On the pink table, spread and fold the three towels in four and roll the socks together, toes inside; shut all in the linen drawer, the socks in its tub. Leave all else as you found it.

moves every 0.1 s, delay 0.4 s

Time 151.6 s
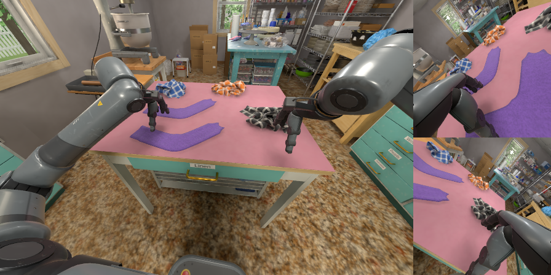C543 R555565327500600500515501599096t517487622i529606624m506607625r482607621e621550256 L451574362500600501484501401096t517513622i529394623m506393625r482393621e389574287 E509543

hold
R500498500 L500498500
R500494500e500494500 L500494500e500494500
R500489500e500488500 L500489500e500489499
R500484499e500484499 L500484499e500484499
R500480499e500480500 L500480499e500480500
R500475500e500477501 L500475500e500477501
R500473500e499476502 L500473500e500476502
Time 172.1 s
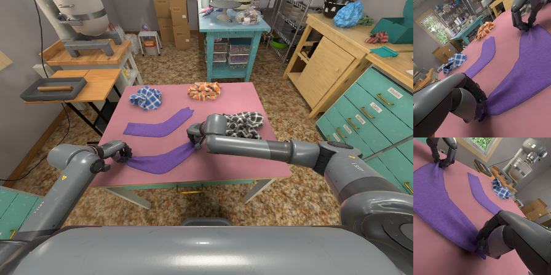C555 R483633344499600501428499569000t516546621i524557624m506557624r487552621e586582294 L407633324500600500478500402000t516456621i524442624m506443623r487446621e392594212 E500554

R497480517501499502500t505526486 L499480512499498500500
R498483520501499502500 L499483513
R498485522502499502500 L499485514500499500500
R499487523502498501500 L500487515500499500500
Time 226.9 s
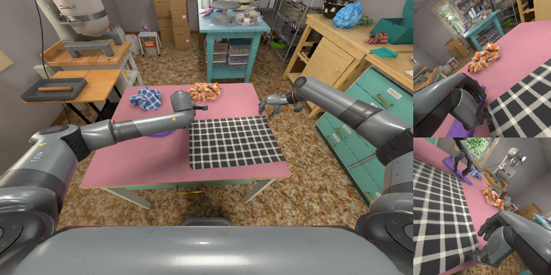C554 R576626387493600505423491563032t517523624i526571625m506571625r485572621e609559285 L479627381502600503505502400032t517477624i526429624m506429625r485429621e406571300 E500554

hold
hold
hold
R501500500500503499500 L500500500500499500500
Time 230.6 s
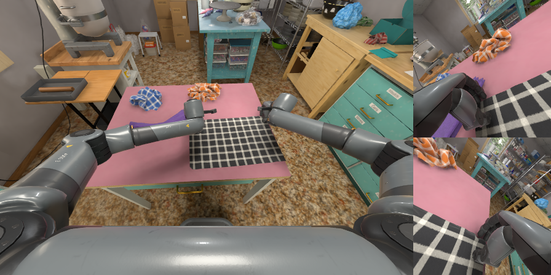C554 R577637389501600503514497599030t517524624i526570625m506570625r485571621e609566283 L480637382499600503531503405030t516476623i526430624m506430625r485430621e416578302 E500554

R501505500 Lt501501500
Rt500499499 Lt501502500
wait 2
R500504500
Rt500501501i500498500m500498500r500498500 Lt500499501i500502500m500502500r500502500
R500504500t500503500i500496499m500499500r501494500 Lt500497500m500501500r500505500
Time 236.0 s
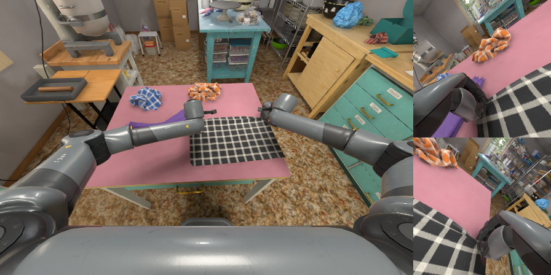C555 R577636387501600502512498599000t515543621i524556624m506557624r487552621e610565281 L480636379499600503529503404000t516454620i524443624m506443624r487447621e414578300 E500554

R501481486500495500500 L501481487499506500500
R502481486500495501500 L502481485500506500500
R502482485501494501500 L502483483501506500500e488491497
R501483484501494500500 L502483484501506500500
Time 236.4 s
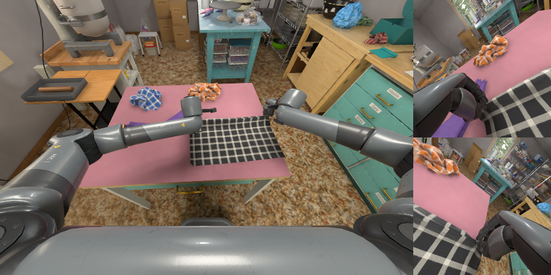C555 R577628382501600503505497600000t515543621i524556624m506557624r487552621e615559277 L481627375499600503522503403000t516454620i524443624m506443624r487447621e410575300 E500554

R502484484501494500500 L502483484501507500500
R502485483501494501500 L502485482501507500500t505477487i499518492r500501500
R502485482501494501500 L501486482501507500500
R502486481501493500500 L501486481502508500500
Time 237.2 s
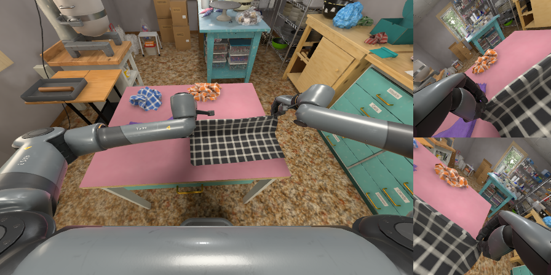C555 R579613368499600507487493599000t515543621i524556624m506557624r487552621e622543262 L482613360500600507501507400000t515453620i524444624m506443624r487448621e399570295 E500554

R503504478500493500500 L503505477500509500500
R503508479499493500500 L502508479500508500500
R502511480499493501500 L501511479499508500500
R502514481500494501500 L501513481499508500500
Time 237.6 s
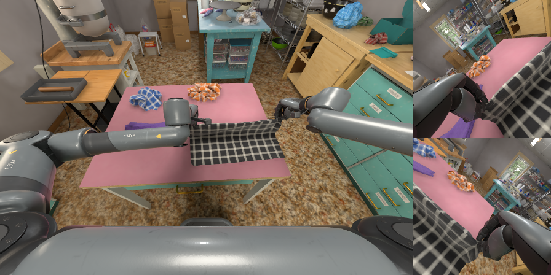C555 R580611358498600508476491597000t515543621i524556624m506557624r487552621e624535254 L484611350501600508488508401000t515453620i524444624m506443624r487448621e394568291 E500554

R502515482500495500500 L502514482500507500500
R502516483500495500500 L502516483500506500500
R502517484500495500500 L501517484500506500500t506477488
R501517486499496500500 L501516486500506500500
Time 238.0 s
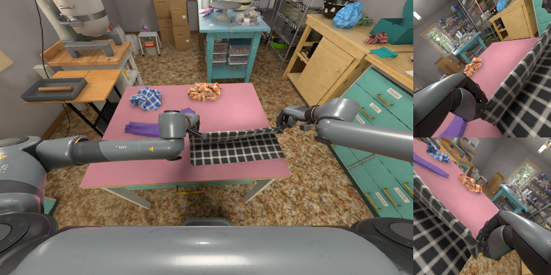C555 R581615349497600508466491594000t515544621i524556624m506557624r487552621e623531249 L485615340502600508476508403000t515453620i524444624m506443624r487448621e390569287 E500554

R501515489499497500500 L501514488499505500500
R501511492500498500500 L500511491499503500500
R501508495500498500500 L500508495500502500500
R500504498 L500504498
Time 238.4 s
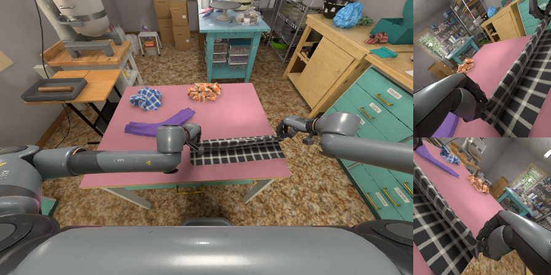C554 R581622342496600507460492591000t515544621i524556624m506557624r487552621e623530247 L485622334502600508467508406000t515453620i524444624m506443624r487448621e388572283 E500554

R500501499
hold
hold
R500497501501501500500 L499497501501499499500
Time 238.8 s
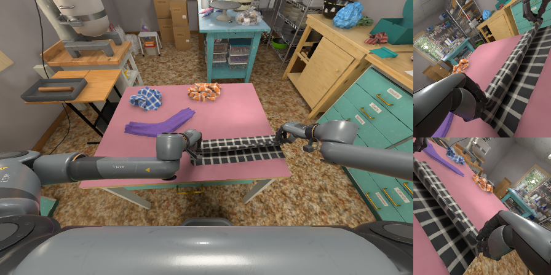C554 R581626340496600507458492590000t515544621i524556624m506557624r487552621e624531246 L485626331502600508464508407000t515453620i524444624m506443624r487448621e387573281 E500554

R499494504502503501500 L499494504501498499500
R499491506502505501500 L499491507502497500500e501496504
R499489508502506501500 L499489509503496500500e501496505
R499487510503506501500 L499488511503495499500e502497505
R499487512504507501500 L499486513503495499500
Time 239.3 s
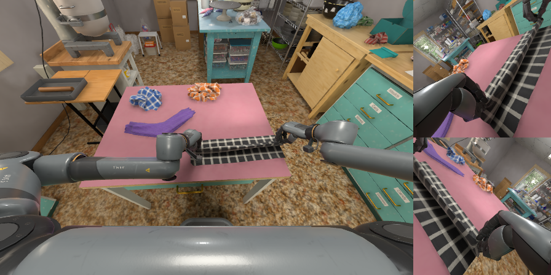C555 R581625340496600508459491591000t515544621i524556624m506557624r487552621e624531246 L485625331503600508465509407000t515453620i524444624m506443624r487448621e387573281 E500554

R499487513503507501500 L498486514503495499500
R499488513502507501500 L498488514502495500500
R498488515502506500500 L498489515502495500500
R498489516501506500500 L499489516501495500500
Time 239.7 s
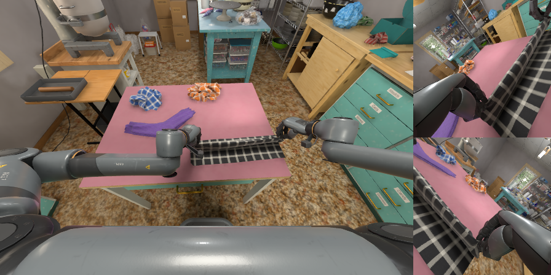C555 R581620344496599512468487594000t515544621i524556624m506557624r487552621e624530246 L485620336503599512471513405000t515453620i524444624m506443624r487448621e388571283 E500554

R499490516500506500500 L499490517500495500500t506477487
R499491517499505500500 L498491517500495500500
R499492518499505500500 L498492517499495500500
R498492518499505499500 L498493518498495500500
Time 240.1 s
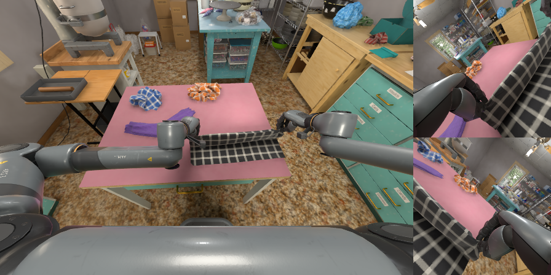C554 R580615351496599516477484596000t515544621i524556624m506557624r487552621e624533248 L484614343503599516478516404000t515453620i524444624m506443624r487448621e390570286 E500554

R498493518498504499500e498508516 L498493519498496500500
R498495519498503499500 L499495518499497501500
R498499518 L498500518499498501500e506495508
R499504516500501500500 L498504516
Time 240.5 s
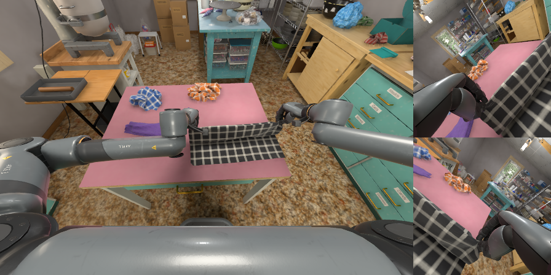C555 R580611359497599515486485598000t515544621i524556624m506557624r487552621e624537253 L484611350502599514486514402000t515453620i524444624m506443624r487448621e393570290 E500554

R500510510 L499509509
R500513502 L500513502
R501511492501498500500 L500511492501501500500
R501507484501497500500 L501507484502502500500
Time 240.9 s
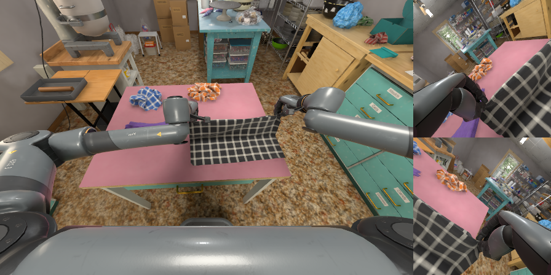C555 R579610366499599512489488599000t515544621i524556624m506557624r487552621e623542259 L483610358501599512490512401000t515453620i524444624m506443624r487448621e396568293 E500554

R501506481501497500500 L501507481502503499500
R502508482501497500500 L501508482501503499500
R502510483502497500500 L501511483501503500500
R502512484502496500500 L501512485501504500500
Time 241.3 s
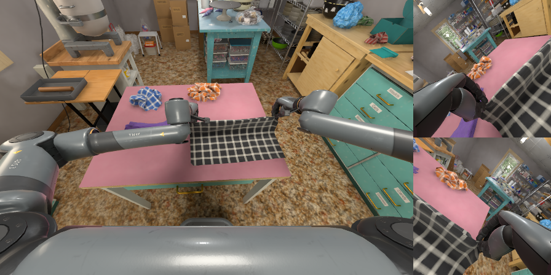C555 R579615366498599513488487598000t515544621i524556624m506557624r487552621e623543258 L483614357501599513489513401000t515453620i524444624m506443624r487448621e395571291 E500554

R501513485501496501500 L501512485501504500500
R502513485501496501500 L501513484501504500500e495503492
R502512485502496500500 L501513485502504499500e494502492
R502512485502495500500 L501513485502505499500
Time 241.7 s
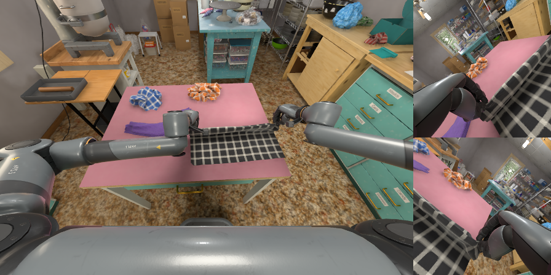C555 R580619358498599515483485597000t515544621i524556624m506557624r487552621e624541252 L484618350502599515484515402000t515453620i524444624m506443624r487448621e392573287 E500554

R501513485501494501500 L501512485502505500500
R501513485502494501500 L501512485502505499500
R502512486502495501500 L501511486502505499500
R502510488501495501500 L501509488502505499500
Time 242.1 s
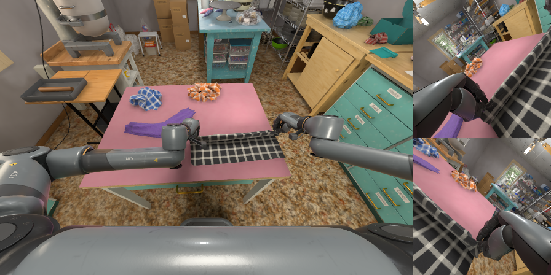C555 R580624352496598517477482596000t515544621i524556624m506557624r487552621e625541248 L484624343504598517478517404000t515453620i524444624m506443624r487448621e390575283 E500554

R501507492501496501500 L500507491501504500500
R501505494501498500500 L500506494500503500500
R501503497
hold
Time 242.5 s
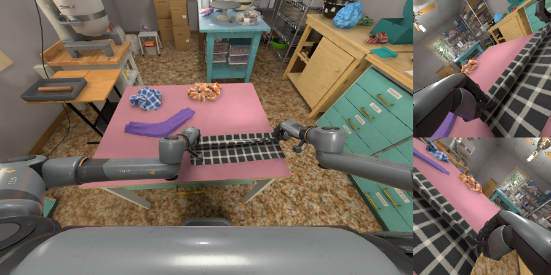C554 R581629346494598520469479593000t515544621i524556624m506557624r487552621e625544244 L485629337506598520471521407000t515453620i524444624m506443624r487448621e388577279 E500554

R500500500 L499500500
hold
hold
hold
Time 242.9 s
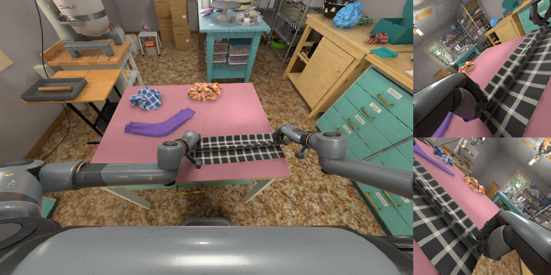C554 R581631343493598521467478592000t515544621i524556624m506557624r487552621e626546242 L485631335507598520467521408000t515453620i524444624m506443624r487448621e387577278 E500554

R500501498 L500501498501500500500
R500502495501499501500 L501502495
R500502493 L501503492501500499500
R501503491501500501500 L501503491
R501504489502500501500 L500503489502500500500
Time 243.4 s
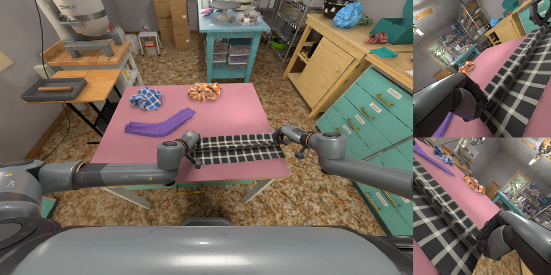C555 R581631343493598521467478592000t515544621i524556624m506557624r487552621e626546241 L485631335507598521468522408000t515453620i524444624m506443624r487448621e387577277 E500554

R501505488502500500500 L501504488502500499500
R501505489502500500500 L501504489502500499500
R501504490 L501504490
R502503492 L501503493501500500500
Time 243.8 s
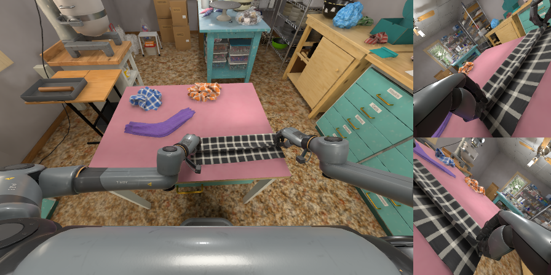C555 R581632339491597523467475591000t515544621i524556624m506557624r487552621e626549236 L485632331508597523468524408000t515453620i524444624m506443624r487448621e387579275 E500554

R501502495501500501500 L500502495
hold
R500500499500500500500
hold
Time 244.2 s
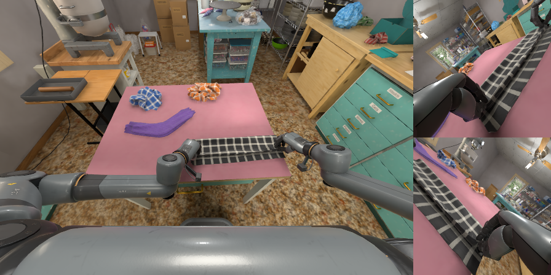C554 R582634335491596525467474591000t515544621i524556624m506557624r487552621e625553230 L486634327508596525468526409000t515453620i524444624m506443624r487448621e386581272 E500554

hold
R500499500t506525487 L500499500t506477488
R500498500t505518492i499487495m500493497r500502500 L500498500t504485493i499513495m500507497r500498500
R500498500t503499500i500500499m500502499r499508500 L500497500t503504501i500500499m500498500r499491500
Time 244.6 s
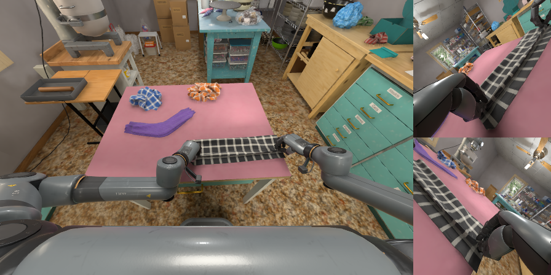C555 R582634335490596525467473590000t515544621i524556624m506557624r487552621e625554228 L486634326508596525468526409000t515453620i524444624m506443624r487448621e386582272 E500554

R500498500t502491502i500502500m500502500 Lt502512503i500498500r499493500e499496502
R500497500t502483503i501509501m500509501r499508499 L500498500t502520504i501491501m500492501r499491500
Rt501487503i500505501m500504501r500504500 L500498500t501515503i500495501m500497501r500498500
R499498500t500490501i501508500m500507500r499507500 L500498500t500511501i501493501m500494501r499494500
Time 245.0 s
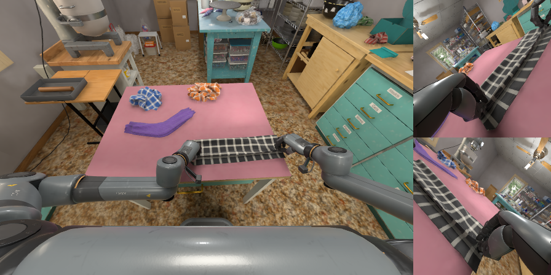C554 R582634335491596525467473590000t515544621i524557624m506557624r487554621e625553228 L486633326508596525468526409000t515453620i524443624m506442624r487445621e386581272 E500554

R499498500t500490500i501509500m500509500r499510500 L500497500t500509500i501491500m500491500r499490500
Rt500490500i501511500m500511500r499510500 Lt500510500i501489500m500488500r499490500
Rr499509500 Lr499491500
Rt500496500
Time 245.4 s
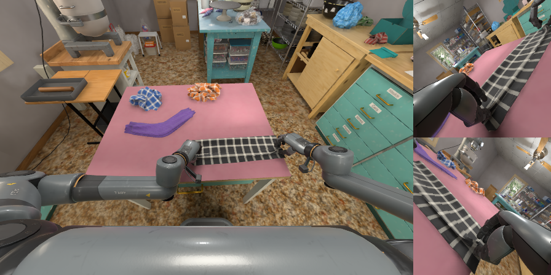C555 R582633335490596525467473590019t517529624i525564625m506564625r486563621e625552229 L486633326508596525468526409019t517472624i525436625m506437625r486437621e386581272 E500554

hold
hold
R500497499499500500500 L500498499500502500500
R500495499498500500500 L500496499499503500500
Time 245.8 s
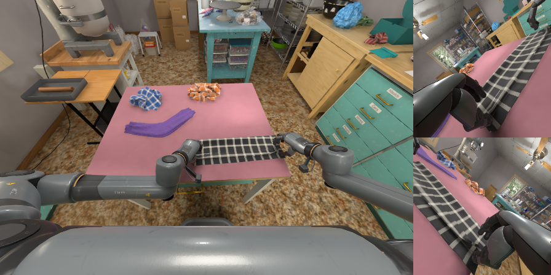C555 R582633335490596525467473590039t517519624i526575625m506575625r485574621e625552229 L486632326508596525468526409039t517481624i526426625m506425625r485425621e386580272 E500554

R501492499497500499500 L500492499497505501500
R501489499497500498500 L500489499496507502500
R500487498496500498500 L500487498496509502500
R500485498495500498500 L500486498496510502500
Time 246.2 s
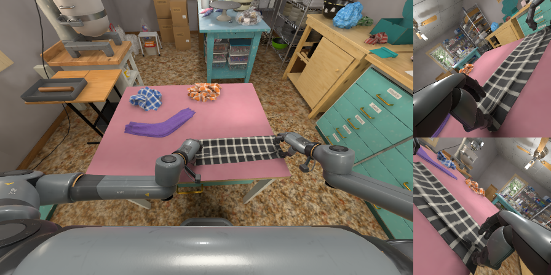C554 R582632334490597524467474591040t517519624i526575625m506575625r485575621e625550230 L486632326509597524466526410040t517481624i526425625m506425625r485425621e385579273 E500554

R502485498495500498500 L500486498495509502500
R500488498496500499500 L500488498495508502500
R498491499497500499500 L500491499497506501500
R498494499498500499500 L500493499498505501500
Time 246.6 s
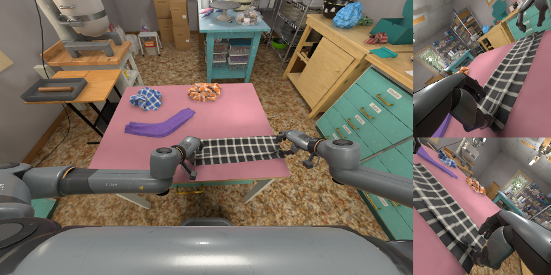C555 R582626333493598518466481592040t517519624i526575625m506575625r485575621e625537234 L486626325509598517453519414040t517481624i526425625m506425625r485425621e383572275 E500554

R499497499 L500495499
R500498500499500500500
R500499500
hold
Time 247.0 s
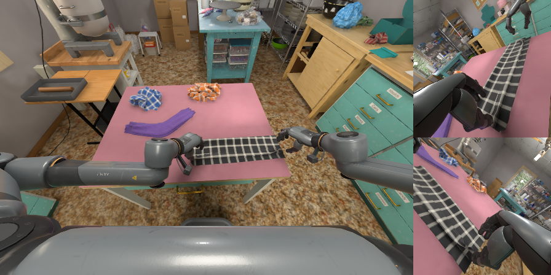C555 R582622332495599513466486593040t517519624i526575625m506575625r485575621e623528237 L486622324508599511444514418040t517481624i526425625m506425625r485425621e381565277 E500554

hold
R500499502499501499500 L500500501498498500500t500499500m500501500r500501500
R500499503497501499500t500499500i500501500m500501500r500501500 L501500502496496501500t500501500i500499500m500499500r500499500
R499500503495502499500 L501500504495494502500
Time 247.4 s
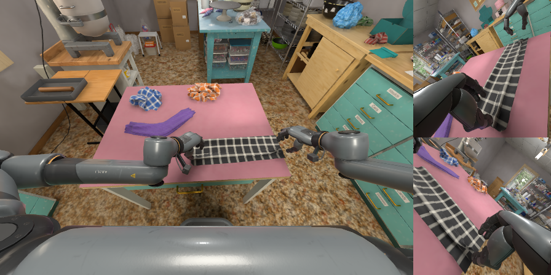C555 R582622332495599512466487593040t517519624i526575625m506575625r485575621e623528237 L486622324507599511444513418040t517481624i526425625m506425625r485425621e381565277 E500554

R498500503493503498500t500498500i500502500m500502500r500501500 L501500504493492502500e508499513
R498500504491504497500i500501500r500501500 L501500504492490502500t500502500i500499500m500499500r500499500e510498515
R498500504490504498500t500498500i500502500m500502500r500502500 L501500504491489503500i500498500m500499500r500499500
R497500505491504498500i500501500 L501500505490488503500m500498500r500498500
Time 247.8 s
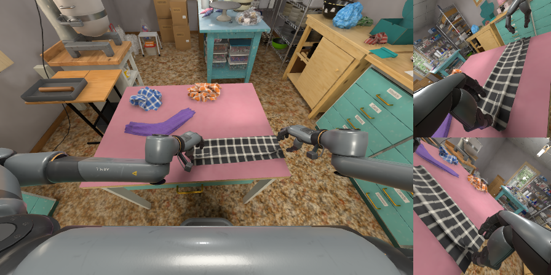C554 R582622333496600508468491594041t517518624i526575625m506576625r485576621e623527239 L486622325506600506449508415041t517482624i526425625m506424625r485424621e383565280 E500554

R497500505491505497500t500498500i500502500r500502500e492488521 L502500505490489503500t500501500
R498500505491505497500m500501500e488482525 L502500505491489503500t500502500i500499500
R499499505491504498500t500498500i500502500m500502500r500502500e485479526 L501500505491489503500i500498500m500499500r500499500
R499500504490504498500 L500500505491489503500t500502500m500498500r500498500
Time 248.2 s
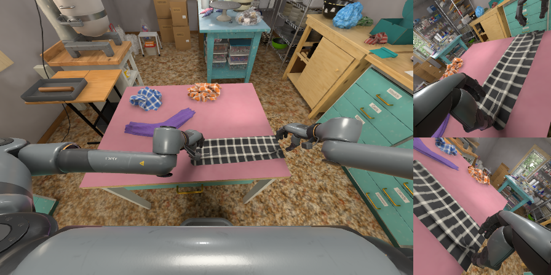C555 R581622334499600494473506596045t517516624i526577625m506578625r485578621e621524246 L486622326502600493464494407044t517483624i526423625m506423625r485423621e388565286 E500554

R498501504490504497500t500498500i500502500m500502500r500502500 L501501505491489502500
R498501505491504497500 L501501505491488502500t500502500i500498500m500498500r500498500
R498501505491505498500t500498500i500502500m500502500r500502500 L501501505491488503500r500498500
R498502505491505498500t500497500i500502500m500502500r500502500 L501502504491489503500t500503500i500497500m500497500r500497500
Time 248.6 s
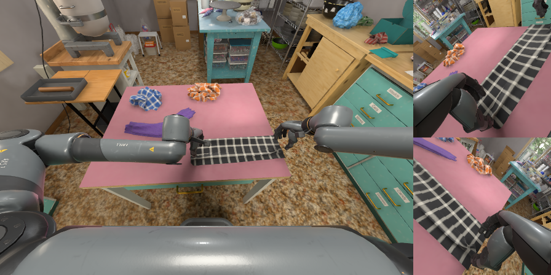C555 R580622336502598479480521596049t517514624i526579625m506579625r484580621e615515257 L487622328500598478481479404047t517485624i526421625m506421625r485421621e393565292 E500554

R498503504491504498500i500502500m500502500r500502500 L501502504491490503500
R499505503493503498500t500496500i500504500m500504500r500504500 L501505503492491502500t500504500i500496500m500496500r500496500
R499508502495502498500m500503500 L501509502495494501500
R499511501497501499500r500502500 L500511501498497501500
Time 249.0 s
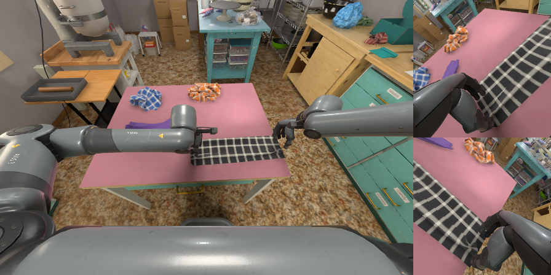C555 R580623337503594465488535593053t517512624i527581625m506581625r484582621e606510268 L487623329502594465499465406052t517487624i527419625m506419625r484419621e398566296 E500554

R499512499 L499512500
R500512499 L500513498
R500512498 L500512497
R501509494 L501508494
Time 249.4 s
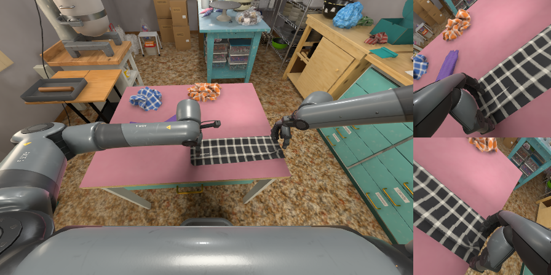C555 R579627338504590457492543590060t516509624i527585625m506585625r484585621e602511275 L488626330504590457509457410059t517491624i527416625m506415625r484415621e401568298 E500554

R501505490 L501505491
R501501489 L501502489e498499499
R501500490 L501500489
R501500492 L501499492
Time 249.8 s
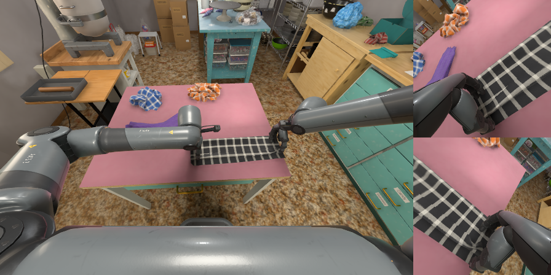C555 R579632337504590457492543590060t516508624i527585625m506585625r484585621e601512277 L488631329503590457509457410059t517491624i527415625m506415625r484415621e402571297 E500554

R500500495 L500500495
hold
R500500499
L500500500
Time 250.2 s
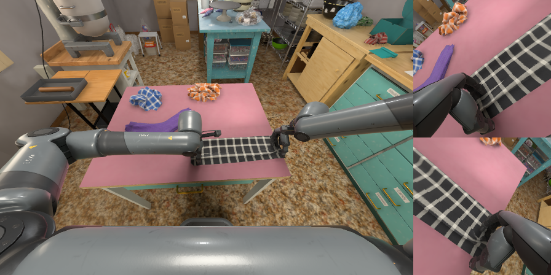C554 R580632333504590457492543590060t516508624i527585625m506585625r484585621e602511275 L488632325504591458509457410059t517491624i527415625m506415625r484415621e401571296 E500554

hold
L500500499
R500500499 L500500498
R501500497 L500501497
R501501495 L500501495
R500501493 L501501493
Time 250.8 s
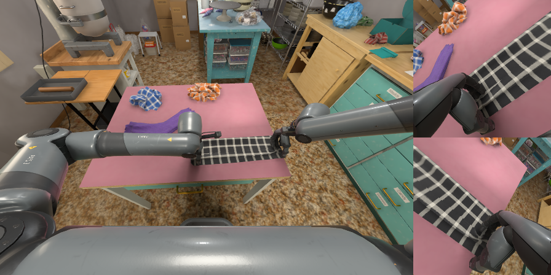C555 R580632332504590457492543590060t516508624i527585625m506585625r484585621e603511274 L488632324504590457509457410059t517491624i527415625m506415625r484415621e401571296 E500554

R500500492 L501500492
R501500491 L501500491
R501500490 L500500491
R501500491 L501500491
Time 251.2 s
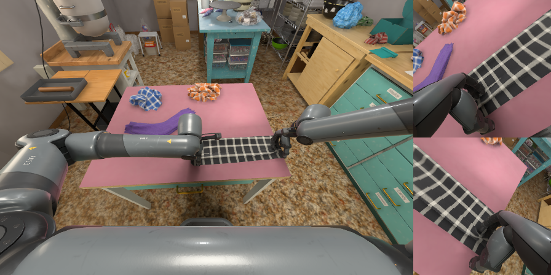C555 R580632330504590457492543590060t516508624i527585625m506585625r484585621e604511273 L488632322504590457509457410059t517491624i527415625m506415625r484415621e400571296 E500554

R501500491 L501499491
R501500491 L501499491
R501499492 L501499492
R500499493 L501499493
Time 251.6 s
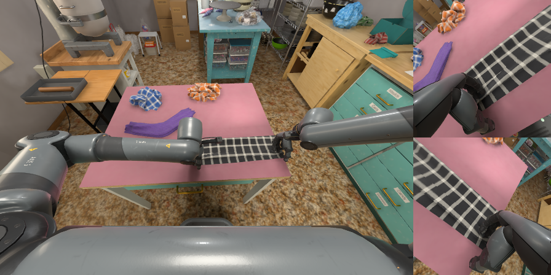C554 R580632326504590457492543590060t516508624i527585625m506585625r484585621e606511270 L489632318503591458509457410059t517491624i527415625m506415625r484415621e400572295 E500554

R500500495 L500500495
R500500496 L500500497
L500500498
hold
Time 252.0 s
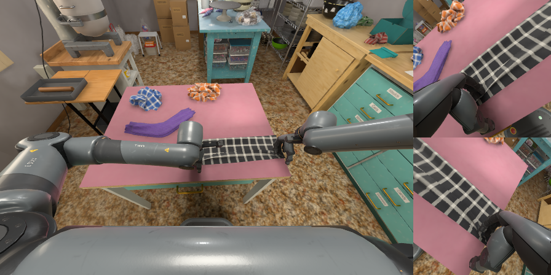C554 R581632322504590457492543590060t516508624i527585625m506585625r484585621e608511266 L489632314504590458509457410059t517491624i527415625m506415625r484415621e400573294 E500554

hold
hold
R500500499 L500500499
R500500497 L500500497
